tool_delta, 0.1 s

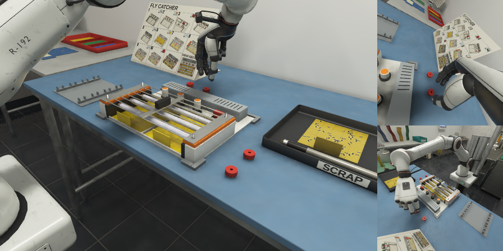R 74 302 898, 0 100 -1, -34 1 94, 41, tips 21 36 177, 33 98 179, 9 97 178, -14 57 94, -30 55 84. Base. Camera 380, 1 50 86, 100 -1 0

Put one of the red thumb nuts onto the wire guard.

R500500510500500500501t500499500m500499500r500500500l501500499 B500500500
